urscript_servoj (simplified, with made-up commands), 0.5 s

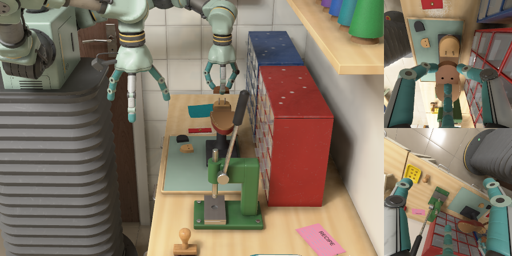R joints -10 133 12 114 -76 87 91, 372 -382 380, 0 0 -100, 0 100 0, 142, tips 0 -82 147, 71 41 147, -71 41 147. L joints 106 4 -112 60 -95 96 54, 595 16 258, 0 0 -100, 84 54 0, 43, tips 0 28 146, 26 -15 146, -26 -15 146. Torso joints 373. Base. Camera 544 -1474 868, -3 89 -46, 100 3 -1
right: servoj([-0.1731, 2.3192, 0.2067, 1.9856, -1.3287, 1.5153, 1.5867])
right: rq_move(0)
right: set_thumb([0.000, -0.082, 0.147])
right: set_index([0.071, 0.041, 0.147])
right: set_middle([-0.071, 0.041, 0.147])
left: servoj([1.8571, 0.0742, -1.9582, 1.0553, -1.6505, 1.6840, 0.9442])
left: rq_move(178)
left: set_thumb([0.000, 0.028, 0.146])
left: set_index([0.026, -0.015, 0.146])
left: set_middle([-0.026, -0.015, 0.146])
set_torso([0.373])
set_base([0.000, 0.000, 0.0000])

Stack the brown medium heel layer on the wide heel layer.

left: servoj([1.8542, 0.0820, -1.9637, 1.0396, -1.6504, 1.6867, 0.9332])
left: rq_move(204)
left: set_thumb([0.000, 0.017, 0.142])
left: set_index([0.012, -0.006, 0.140])
left: set_middle([-0.011, -0.006, 0.140])
set_base([0.000, 0.000, -0.0003])
